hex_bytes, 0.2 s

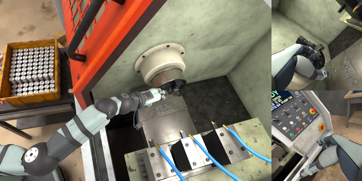R -357 462 -288, 59 42 69, 61 34 -72, 81, tips 13 -10 103, 18 89 104, 3 90 105, -11 90 102. L 136 678 312, 30 93 22, -82 37 -44, 46, tips 13 -11 104, 18 -68 105, 3 -70 104, -10 -63 101. Camera 1689, 7 88 47, 100 -8 0

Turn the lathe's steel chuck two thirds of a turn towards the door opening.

8098048148008008000008008008008008008008008008008008008008207F191D80C7FC86A84B8008008008008008007FA8268048017AE810
